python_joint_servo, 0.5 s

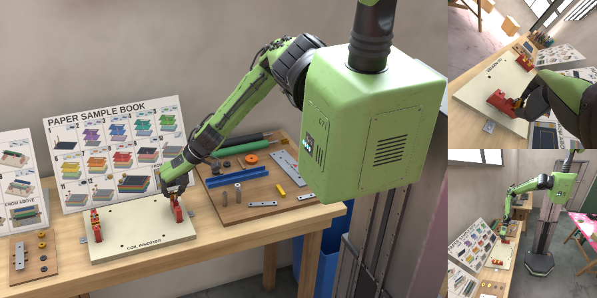R joints -45 62 94 -13 57, 290 -497 85, 5 -16 -99, 100 -3 6, 7, tips 16 31 124, 16 61 126, 7 45 65, -10 43 57. Torso joints 891. Base. Camera 507 618 1052, -26 -77 -58, -94 33 -1
arm.servo_j([-0.786, 1.077, 1.640, -0.235, 0.993])
arm.gripper.move(0.007)
arm.move_thumb(0.016, 0.031, 0.124)
arm.move_index(0.016, 0.061, 0.126)
arm.move_middle(0.007, 0.045, 0.065)
arm.move_ring(-0.010, 0.043, 0.057)
torso.move(0.891)
base.move(0.000, 0.000, 0.000)

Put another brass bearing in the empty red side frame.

arm.servo_j([-0.791, 1.080, 1.643, -0.243, 0.992])
arm.gripper.move(0.000)
arm.move_thumb(0.017, 0.036, 0.123)
arm.move_index(0.017, 0.055, 0.124)
arm.move_ring(-0.010, 0.043, 0.056)
